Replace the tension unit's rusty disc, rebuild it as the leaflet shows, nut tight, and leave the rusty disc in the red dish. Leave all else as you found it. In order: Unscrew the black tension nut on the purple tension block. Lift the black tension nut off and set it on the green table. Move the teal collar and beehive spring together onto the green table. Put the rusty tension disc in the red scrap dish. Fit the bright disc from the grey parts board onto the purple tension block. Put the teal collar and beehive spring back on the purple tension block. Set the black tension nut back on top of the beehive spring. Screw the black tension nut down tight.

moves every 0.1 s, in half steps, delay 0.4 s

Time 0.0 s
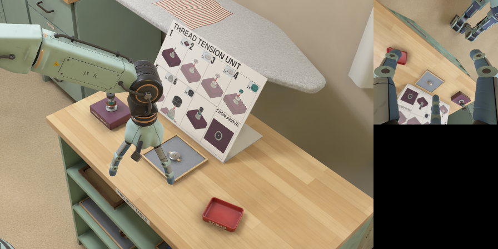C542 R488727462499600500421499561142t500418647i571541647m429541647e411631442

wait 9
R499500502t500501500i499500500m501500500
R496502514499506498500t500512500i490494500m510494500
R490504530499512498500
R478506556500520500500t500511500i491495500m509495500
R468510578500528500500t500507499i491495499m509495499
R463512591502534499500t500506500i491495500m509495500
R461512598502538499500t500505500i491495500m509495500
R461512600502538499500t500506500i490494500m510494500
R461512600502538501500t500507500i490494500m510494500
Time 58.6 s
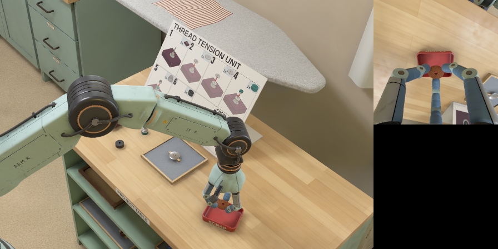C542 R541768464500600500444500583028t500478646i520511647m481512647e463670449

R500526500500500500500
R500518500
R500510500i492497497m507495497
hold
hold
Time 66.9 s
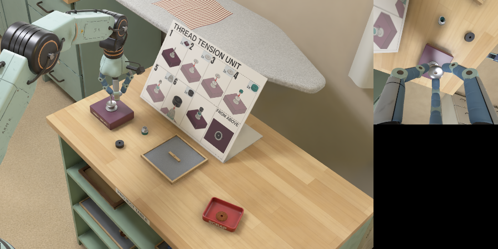C542 R457755565500600499422500437030t500477647i520511647m481511647e422664491

R500500500
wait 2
R502508499
R502516499i493496497m506495497
R502518499
R500518500
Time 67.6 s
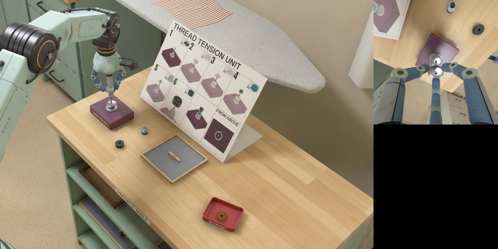C542 R453756569500600500427500432030t500477646i521511647m481512647e421666493

R500516500
R500512500
hold
hold
hold
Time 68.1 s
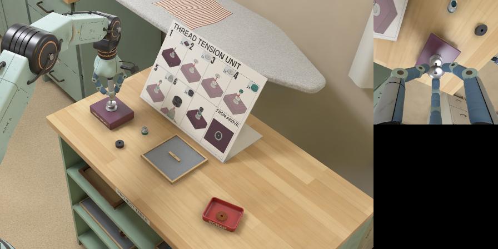C542 R453760569500600500426500432030t500477647i520511647m481511647e421667494

R500510500
R500520500
R500528500
R500532500
R500528500
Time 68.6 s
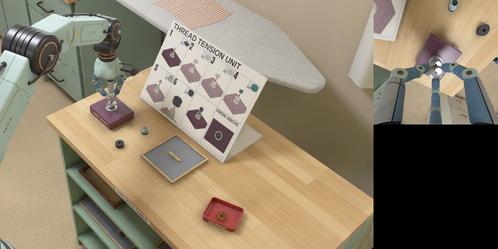C542 R453762569500600500426500432030t500477647i520511647m481511647e421668494

R500518500
R500508500
hold
hold
Rt500503499i496498499m503498499
